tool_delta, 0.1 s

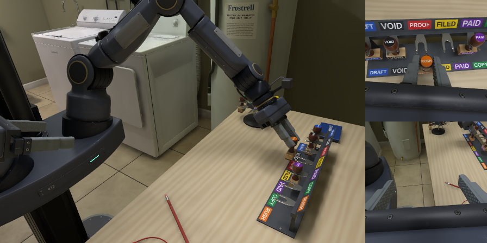R -271 245 409, 59 45 67, 77 -5 -64, 110. L 288 418 591, 50 70 -51, -71 0 -70, 22. Camera 512, -3 49 87, 100 6 0

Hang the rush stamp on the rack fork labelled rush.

R500500500500500500500 L492534491500500500478
